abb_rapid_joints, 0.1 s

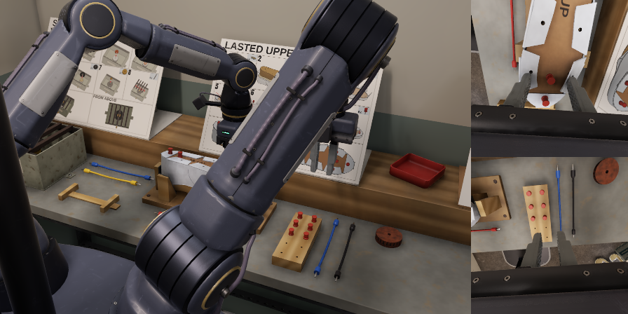R joints 15 27 18 90 -31 68 14, 491 -273 201, 0 0 -100, 1 -100 0, 22. L joints -30 59 1 67 -20 66 -48, 527 -64 138, 0 0 -100, 100 1 0, 54. Torso joints 524. Base. Camera -352 -447 689, 80 35 -49, 40 -91 1
T_ROB_R: MoveAbsJ [14.9,27.2,18.0,90.0,-30.8,67.7,13.6], vmax, fine, tool0;
T_ROB_R: g_MoveTo 21.6;
T_ROB_L: MoveAbsJ [-30.5,58.9,0.9,67.0,-19.7,66.3,-48.4], vmax, fine, tool0;
T_ROB_L: g_MoveTo 54.3;
Set_torso [523.9];
Set_base [0.0,0.0,0.0];

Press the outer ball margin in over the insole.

T_ROB_R: MoveAbsJ [14.9,27.3,18.0,89.9,-30.8,67.7,13.6], vmax, fine, tool0;
T_ROB_L: MoveAbsJ [-30.2,59.6,0.8,67.2,-19.9,65.4,-48.4], vmax, fine, tool0;
Set_base [0.1,0.1,0.0];
